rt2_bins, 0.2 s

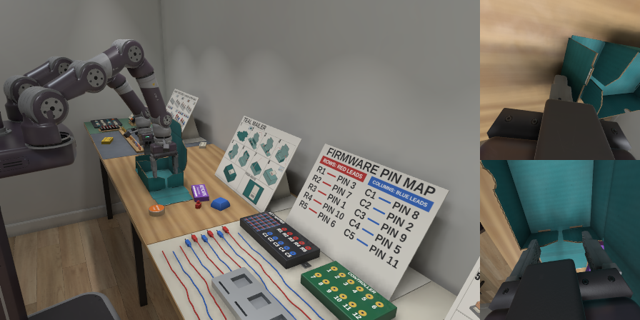R 466 -100 875, 0 0 -100, 99 -14 0, 76. L 523 190 835, -7 -31 -95, -18 -93 32, 0. Base. Camera -109 -1305 1396, 59 73 -34, 78 -62 1

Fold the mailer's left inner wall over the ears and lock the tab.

0 128 128 128 128 128 128 48 128 127 128 136 126 128 255 128 128 128
